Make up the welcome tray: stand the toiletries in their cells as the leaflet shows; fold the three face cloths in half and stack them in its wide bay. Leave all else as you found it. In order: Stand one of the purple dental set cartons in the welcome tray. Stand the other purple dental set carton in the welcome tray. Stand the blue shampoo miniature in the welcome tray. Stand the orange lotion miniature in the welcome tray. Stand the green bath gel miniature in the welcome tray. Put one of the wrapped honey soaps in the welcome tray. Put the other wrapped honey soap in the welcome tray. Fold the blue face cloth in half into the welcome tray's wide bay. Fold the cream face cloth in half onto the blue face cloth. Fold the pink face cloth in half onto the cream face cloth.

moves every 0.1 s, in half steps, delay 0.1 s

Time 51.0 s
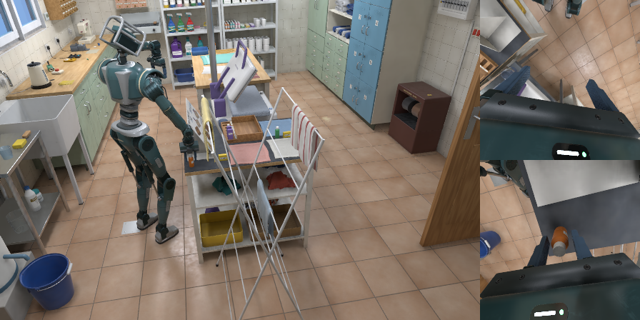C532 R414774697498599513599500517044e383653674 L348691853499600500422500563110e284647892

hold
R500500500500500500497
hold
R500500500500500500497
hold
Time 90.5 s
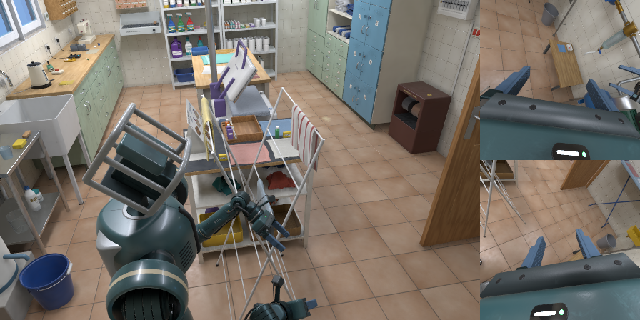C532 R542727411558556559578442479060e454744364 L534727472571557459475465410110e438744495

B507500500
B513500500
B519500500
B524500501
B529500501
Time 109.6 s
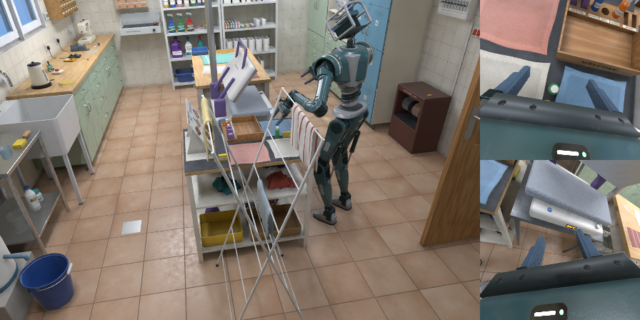C532 R614727914418556508468442574060e705744874 L548753778439579489483500599110e606703714

L500500500
L498500501500500500491
L500502500
L504506499500500500476
L507510500
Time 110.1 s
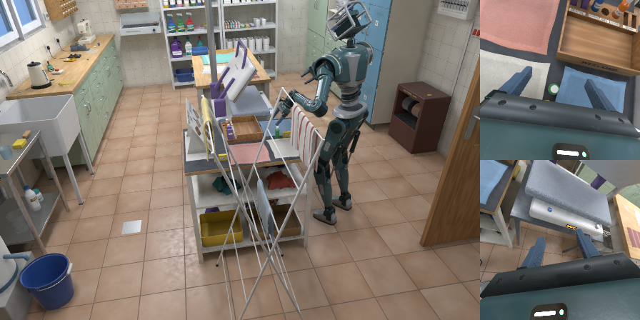C532 R614727914418556508468442574060e705744874 L548753778439579489483500599101e606703714

L510514500500500500466
L510518500
L512520499500500500472
L510522500
L507522500500500500484
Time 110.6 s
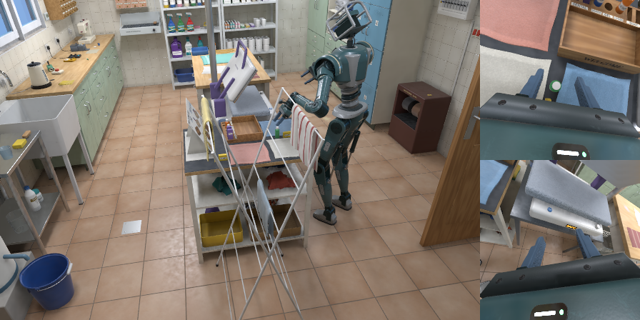C532 R614727914418556508468442574060e705744874 L550757778439579489483500599057e608704714

L503524500
L502524499502500499497
L502520499
L500518500500500500500
L498514501
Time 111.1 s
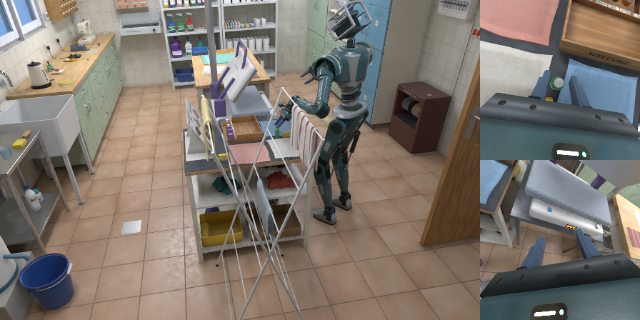C532 R614727914418556508468442574060e705744874 L551763778440579490483500599038e609705714

L500510500
hold
L500502500500500500497
hold
hold
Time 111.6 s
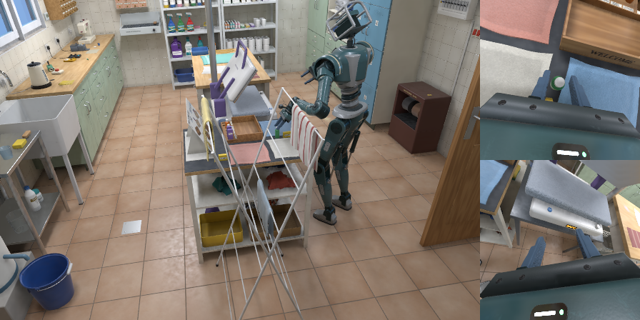C532 R614727914418556508468442574060e705744874 L551765778439579490483500599036e610706715

hold
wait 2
L500498500500500500497
hold
L500500500500500500497
hold
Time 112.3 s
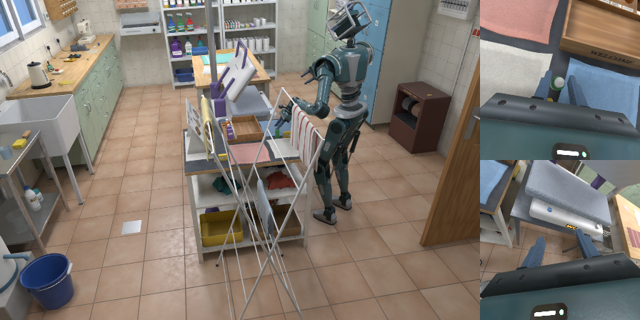C532 R614727914418556508468442574060e705744874 L551765778439579490483500599032e610706715

L500500500500500500497
L500500500
L500500500500500500497
hold
L500500500500500500497
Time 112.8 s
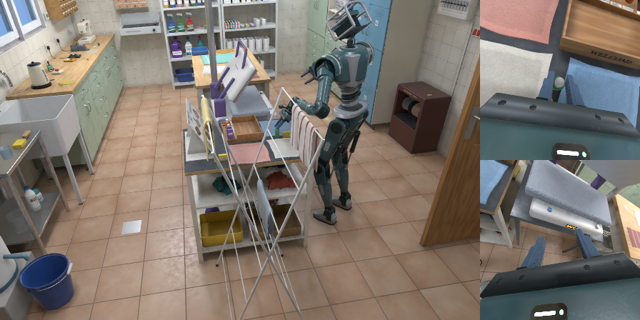C532 R614727914418556508468442574060e705744874 L551765778439579490483500599023e609706715

hold
L500500500500500500497
hold
L500500500500500500497
hold
L500500500500500500497
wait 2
L497492500e503502500
L493482500
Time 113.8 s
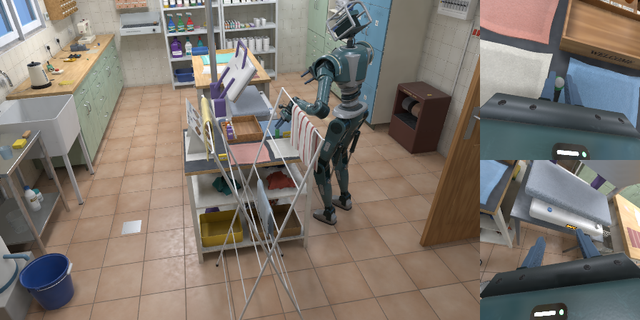C532 R614727914418556508468442574060e705744874 L551765778439579490483500599018e609706715

L488470501
L483462500
L477454502
L472450503
L468450506
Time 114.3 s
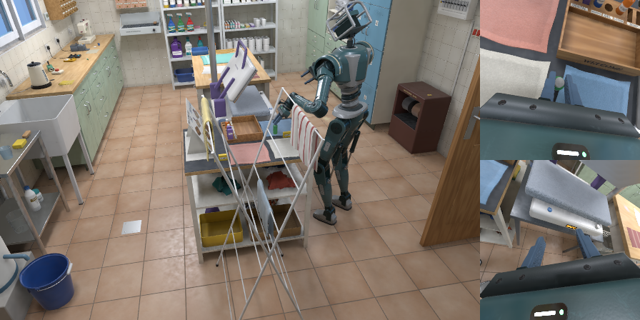C532 R614727914418556508468442574060e705745874 L547756778440579490483500599018e607704714

L461456508
L454464511
L448470513
L443474517
L443478517
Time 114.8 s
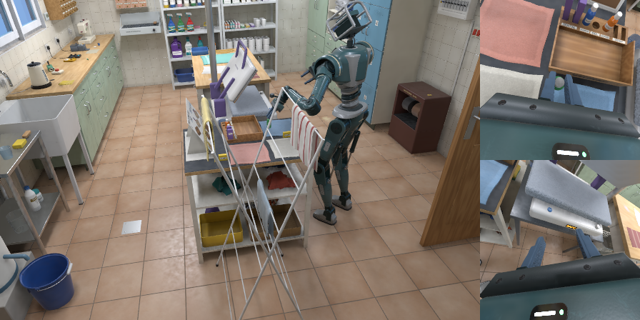C532 R614727914418556508468442574060e705745874 L535746781440579490483500599018e597701716

L444482518
L443486520e456492525
L441492521
L442498522
L442502522
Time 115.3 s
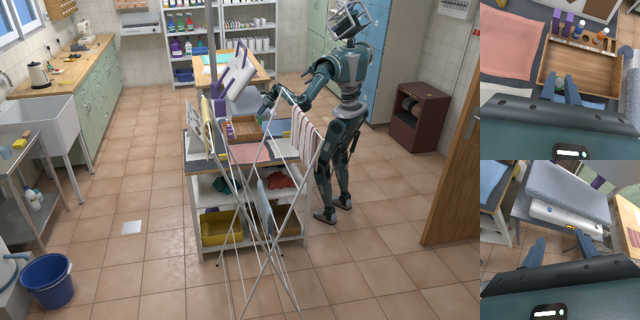C532 R614727914418556509468442574060e705744874 L520743786440579489483500599018e585698723

L442504522
L442506522
L443506524
L440506524e480534544
L440506524501500502500
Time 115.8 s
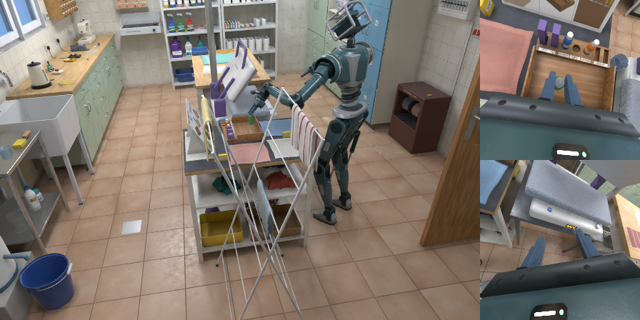C532 R614727914418557509468442574060e705744874 L505744792440579489483500599018e575700731

L440506524
L443506524
L442506522
L441506521
L440508516
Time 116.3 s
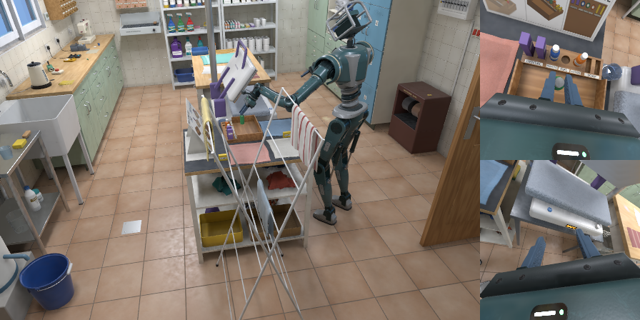C532 R614727914418556509468442574060e705744874 L489746798439579490483500599018e570707744

L441510511
L440510506
L440512499
L439512495
L442516495
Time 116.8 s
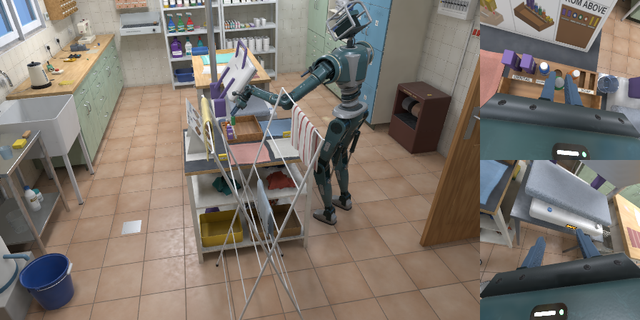C532 R614727914418556508468442574060e705744874 L473749800439579490483500599018e565708757

L454518494
L469524495
L486524498
L494520499
L500512500
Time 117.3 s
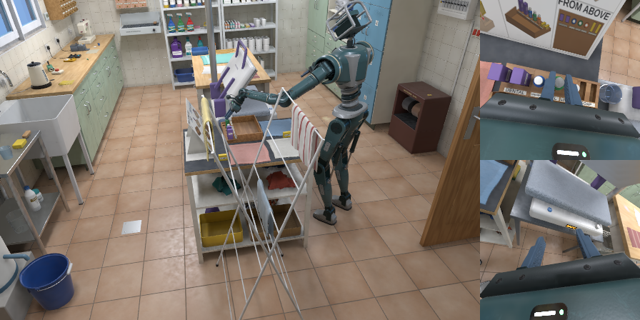C532 R614727914418556508468442574060e705744874 L465754799439579490483500599018e562707765

hold
hold
hold
L500502500
hold
L500504500
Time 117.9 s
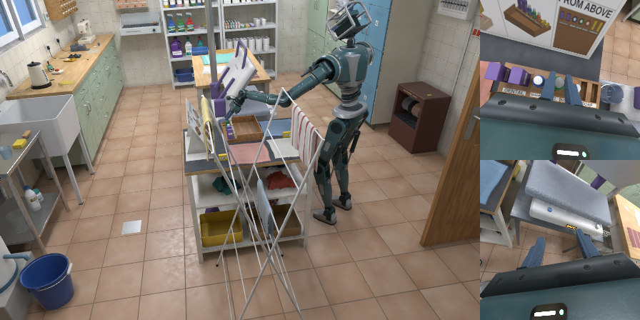C532 R614727914418556508468442574060e705744874 L465756799439579490483500599018e562708766

L503506500502498499500
L503510500
L500512500
L500512500
L500510500
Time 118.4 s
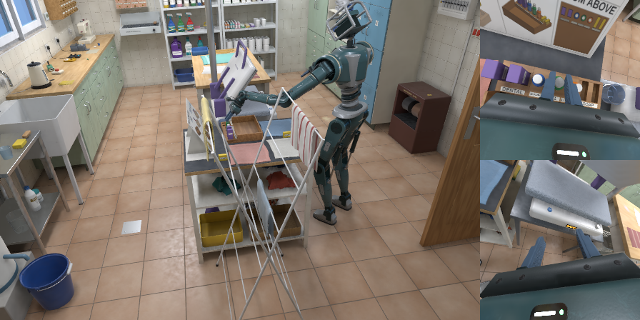C532 R614727914418556508468442574060e705744874 L465758799440579490483499598018e562708766

L500510500
L500512500
L500512500
L500512500
L500512500
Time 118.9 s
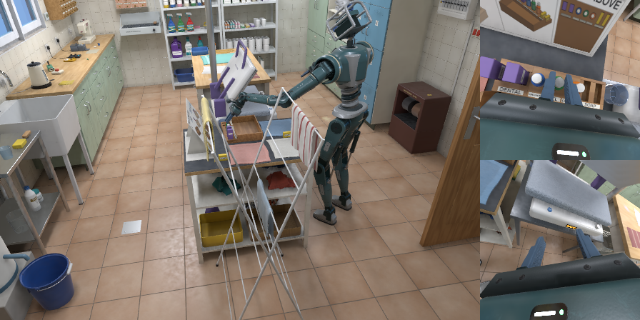C532 R614727914418556508468442574060e705744874 L465761799440579490482499598018e563709767

L501512502
L500512500
L500512500
L500510500
L500500500
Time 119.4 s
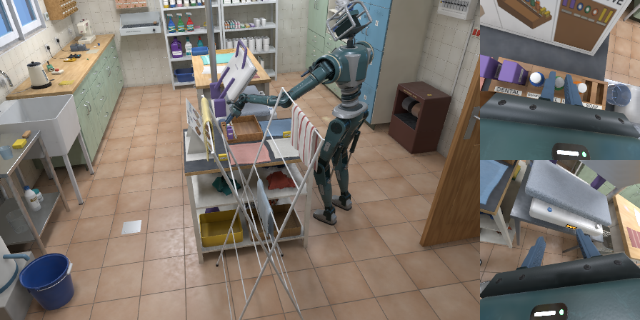C532 R614727914418556508468442574060e705744874 L465763799439579490483499598018e563710768

hold
hold
hold
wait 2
L500500500500500500510
hold
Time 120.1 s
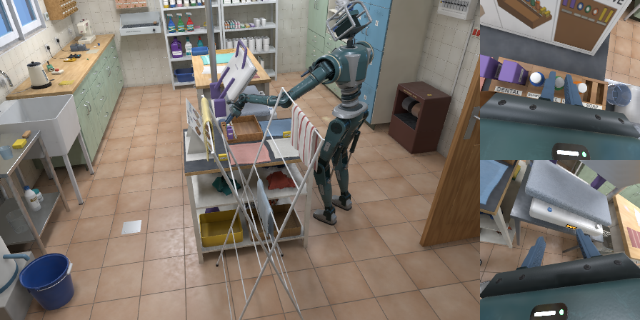C532 R614727914418556508468442574060e705744874 L465763799440579490483499598018e563710768

hold
hold
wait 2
L506490501
L514478502
L521464502
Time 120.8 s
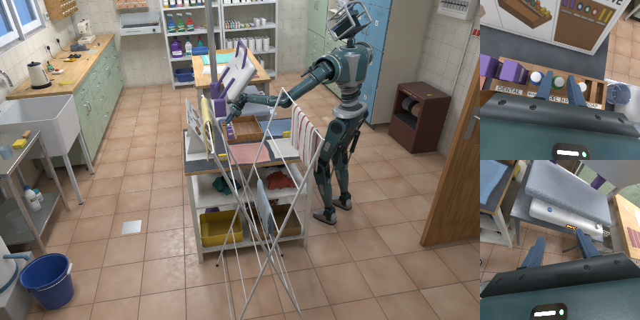C532 R614727914418556508468442574060e705744874 L466762799440579490482499598028e563710768

L528458502
L542456499498500501500
L555466494497502500505
L568480488
L575494485500500500507
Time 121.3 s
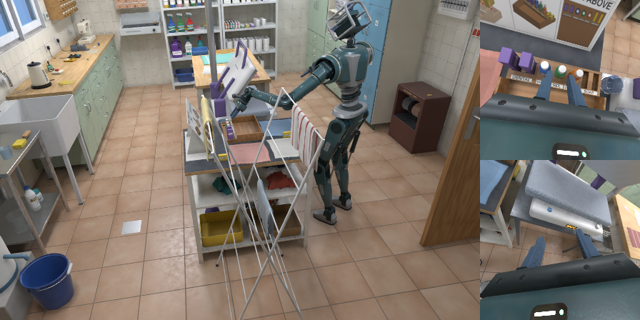C532 R614727914418556508468442574060e705744874 L476752799439579489483501599032e565709757

L580502481
L579506479
L578508478500498500500
L580510477498496501500e530486446
L578512475e530484449
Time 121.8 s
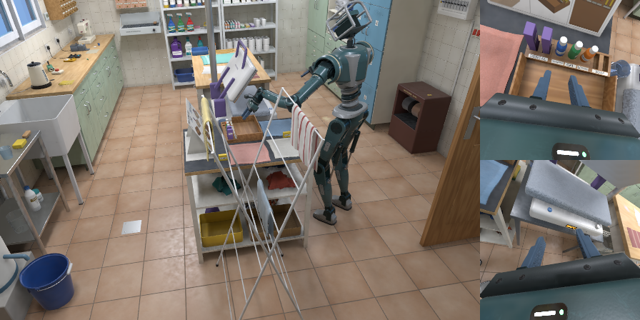C532 R614727914418556508468442574060e705744874 L497753794439578489482500598035e572705740

L577512473500496503500e529478452
L576512475e527474456
L578512475500496503500
L577512473500496503500
L577512473498496504500
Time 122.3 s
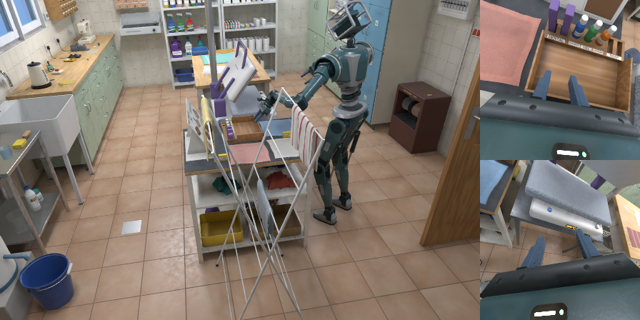C532 R614727914418556508468442574060e705744874 L517755787437576487479500598035e580700727

L576512475
L577512476498498501500
L578514478498498501500e534500475
L579516482500496503504e537512480
L579518487e535514484
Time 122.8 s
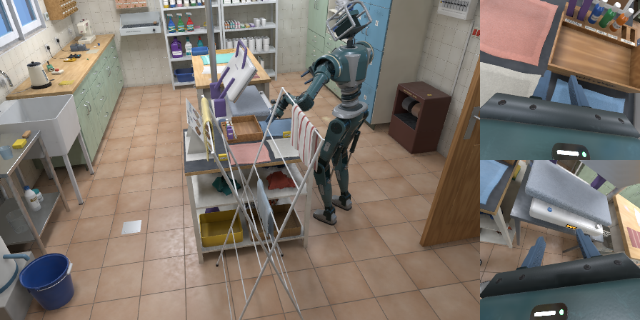C532 R614727914418556508468442574060e705744874 L538758781435575485477500597035e587695719

L581520493500500500505e533514488
L580522494
L578522495
L568520495
L559516496
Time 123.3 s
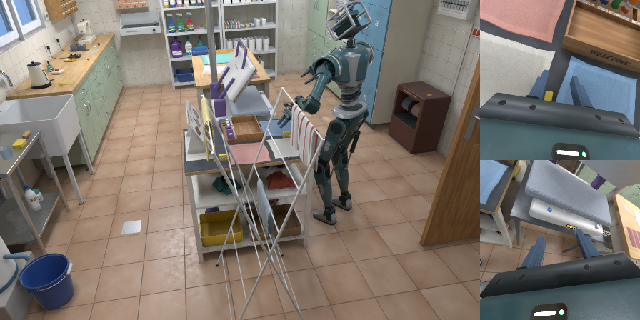C532 R614727914418556508468442574060e705744874 L558763779435574485477500597043e596699716

L545512497
L533508498500500500503
L517504500
hold
hold
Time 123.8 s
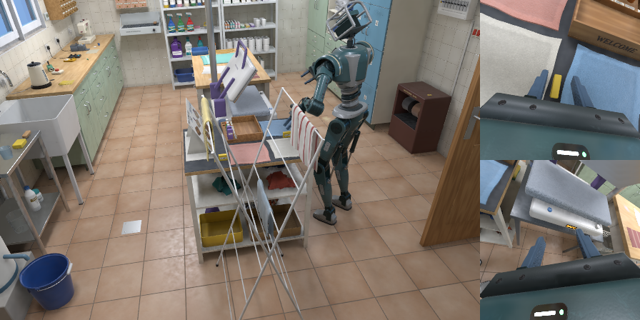C532 R614727914418556508468442574060e705744874 L567765778435574485477500597046e602702715

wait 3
L502504499
L502510499499500498496
L504516499
L504518502500500500497
L506522501
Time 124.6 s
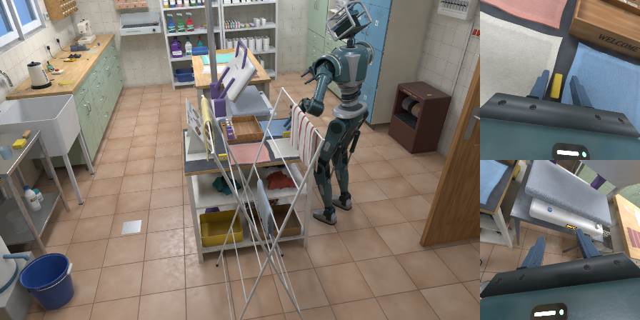C532 R614727914418556508468442574060e705744874 L567767778435575484477501597042e602703716

L506524501
L504526499
L503526500500500500496
L500524500
L500520500
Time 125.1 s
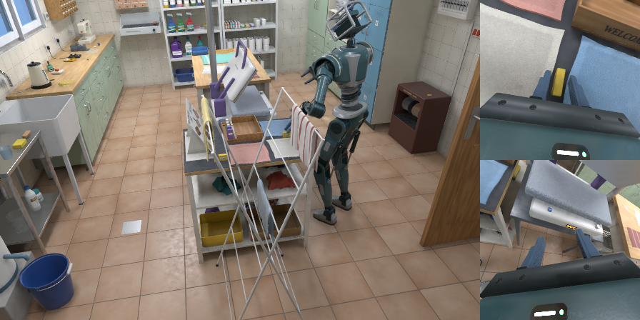C532 R614727914418556508468442574060e705744874 L569773778435574484477500597035e605707717

L500516500
L500512500
hold
hold
hold
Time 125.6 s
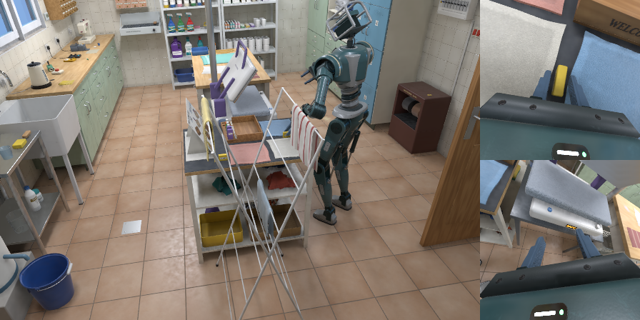C532 R614727914418556508468442574060e705744874 L569777778435574484477500597035e606709717

L500500500500500500497
hold
L500500500500500500497
hold
L500500500500500500497
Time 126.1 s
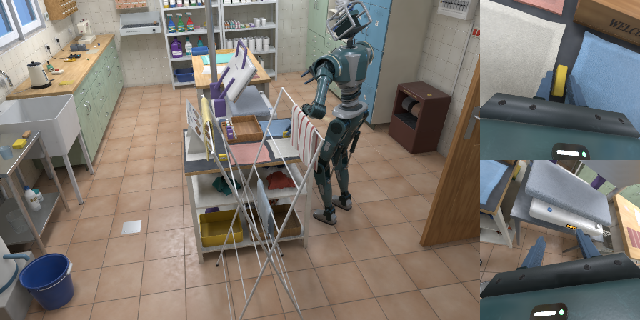C532 R614727914418556508468442574060e705744874 L569777778435574484477500597029e606709717

hold
L500500500500500500497
hold
L500500500500500500497
hold
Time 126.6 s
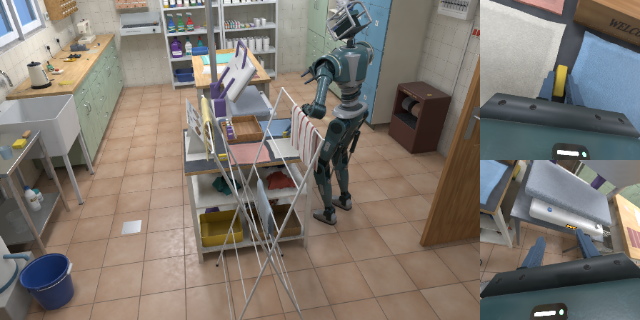C532 R614727914418556508468442574060e705744874 L569777778435574484477500597023e606709717

L500500500500500500497
hold
L500500500500500500497
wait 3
L497490500
L492476499
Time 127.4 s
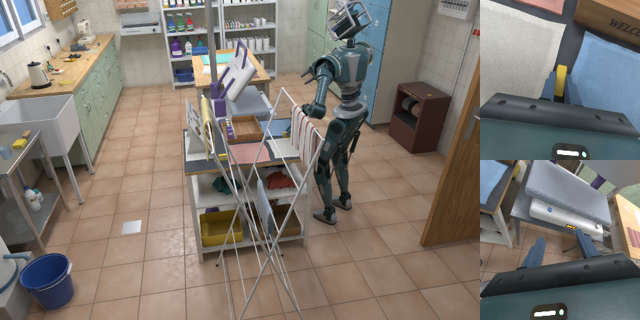C532 R614727914418556508468442574060e705744874 L569777778435574484477500597018e606709717

L484462499
L477454499
L464448504
L453448510500502500500
L440454516500504500500
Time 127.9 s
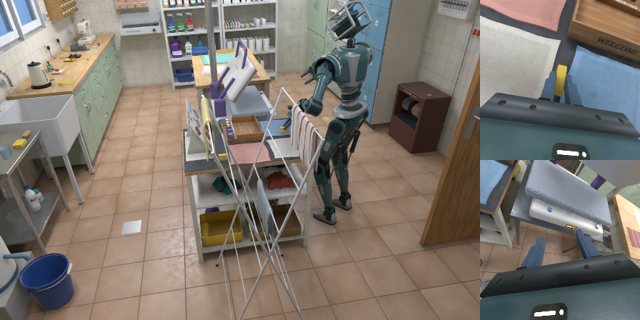C532 R614727914418556508468442574060e705744874 L562766779435574484477500597018e600703716

L433462519500506500500
L428466523e465488513
L430466523498504501500e466492515
L429466525498506501500e465490516
L430466526500506500500e466490518
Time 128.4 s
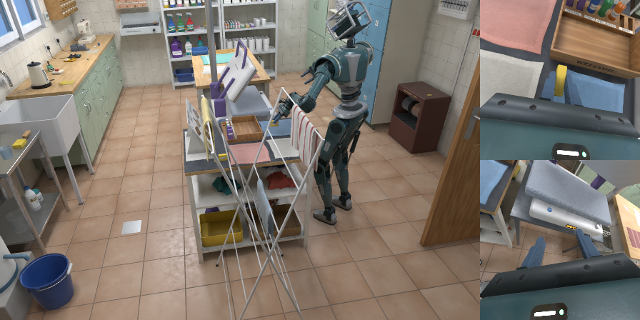C532 R614727914418556508468442574060e705744874 L545756784434574487481501598018e590698719

L430466529
L435466533501504502500
L438470538
L441470541
L439470542
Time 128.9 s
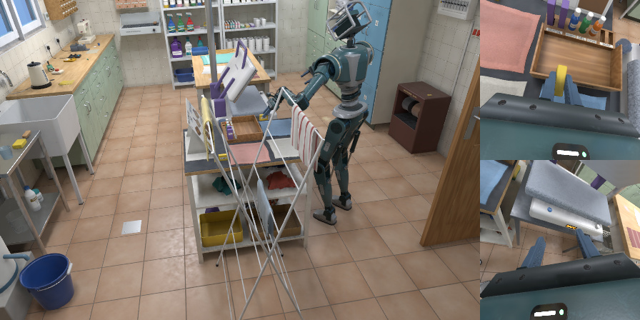C532 R614727914418556509468442574060e705744874 L527748793434574489484500599018e581698725

L440470544
L439468545500500500500
L440468546
L440468546e473530564
L440470546
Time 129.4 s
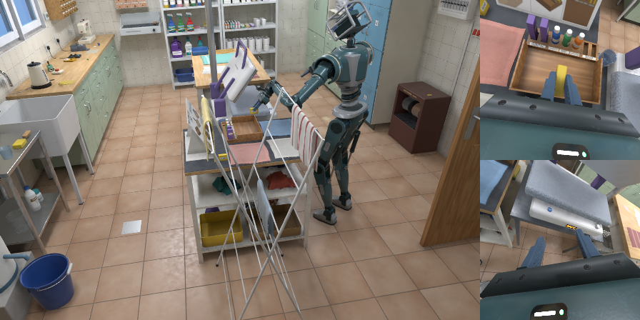C532 R614727914418557509468442574060e705744874 L511740804434574489484501599018e573705739

L440470544
L440470544
L437470543
L436474542
L433476537
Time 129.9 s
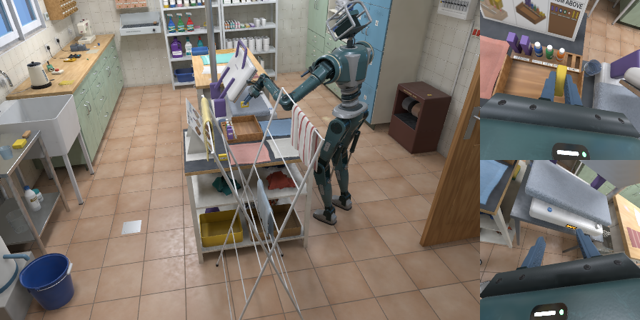C532 R614727914418556509468442574060e705744874 L495733816434574489484501599018e566709756

L430478533
L430482529
L427484529
L426484527
L426484527
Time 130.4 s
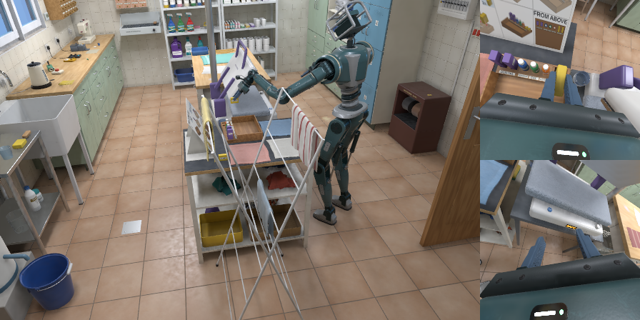C532 R614727914418556509468442574060e705744874 L477728825434574489485501599018e559705772

L433486524501500502500
L444488521
L459492515
L470494510
hold
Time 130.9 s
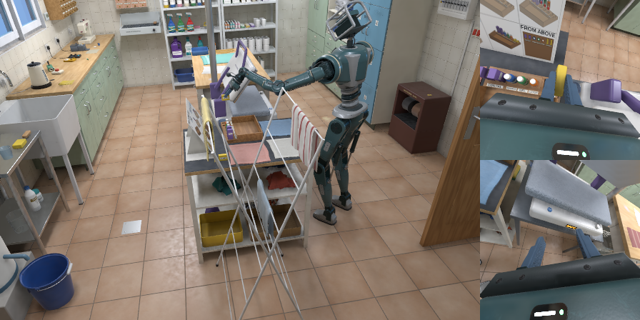C532 R614727914418556509468442574060e705744874 L462725830434574489485501599018e555696788

L496500501
hold
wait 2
R500506500e500508500 L500506500e501508504
R500518500e500518500 L500518500e501518504
R500532500e500532500 L500532500e500532503
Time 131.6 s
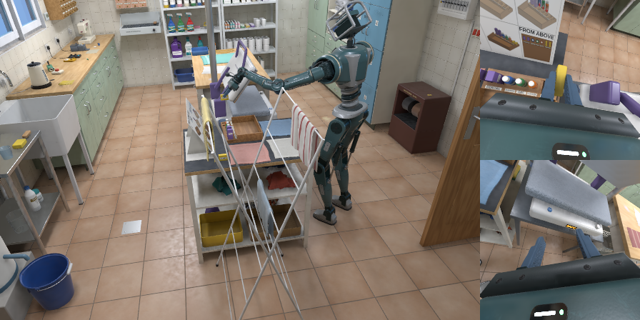C532 R614728914418556508468442574060e705745874 L461725830434574489485501599018e555695790

R500542500e500540500 L500542500e500540500
R500550500e505544496 L500550500e501546502
R500550500e504544495 L500550500e501544502
R500548500e502542496 L500548500e501542502
R500542500e500542500 L500540500e500540500
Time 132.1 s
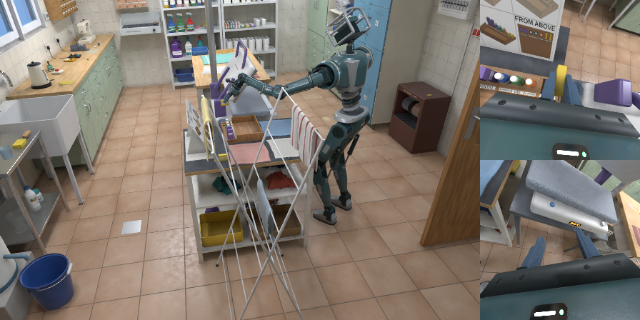C532 R614739914418557508467442574060e706754873 L461737830434574489485501599018e556706790

R500540500e500542500 L500540500e500540500
R500538500e500542503 L501538502e498540501
R500538500e498542501 L500540500e498540501
R500542500e500542500 L500540500e500542500
R500544500e500544500 L500542500e500542500
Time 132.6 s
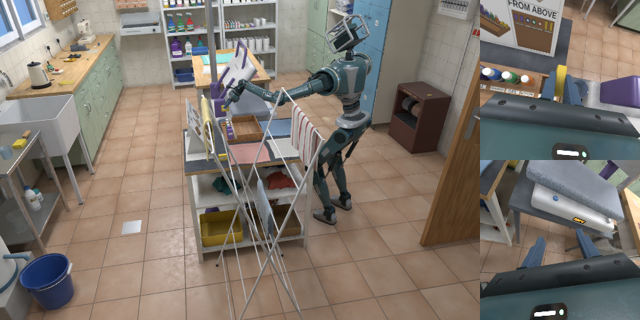C532 R614750914418556508468442574060e706765873 L461747830434574489485501599018e555717790

R500544500e500544500 L500544500e500542500
R500542500e498542501 L500542500e500542500
R500540500e498542501 L502542499e500542500
R500538500e498540501 L500538500e500540503
R500540500e500542500 L500540500e500540503
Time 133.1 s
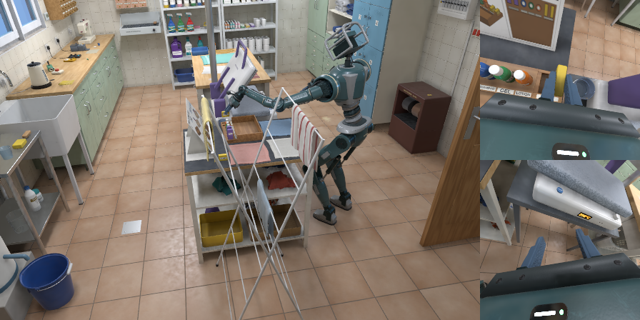C532 R614761914418557508468442574060e706776873 L461759830434574489485501599018e555728790

R500536500e497542502 L500536500e498538501
R500526500e493538508 L500524500e497532500
R500512500e495522506 L500510500
hold
hold
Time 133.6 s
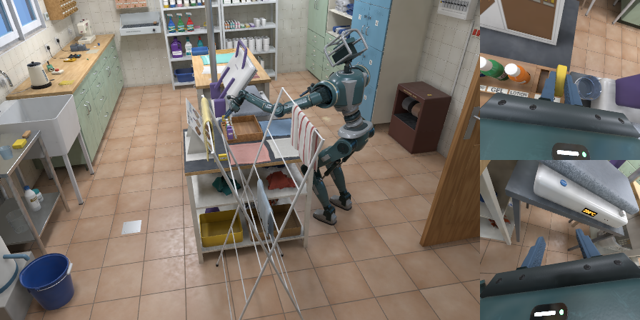C532 R614769914418556508468442575060e705786874 L461766830434574489485501599018e555737790

hold
hold
hold
L500502500
L500504500
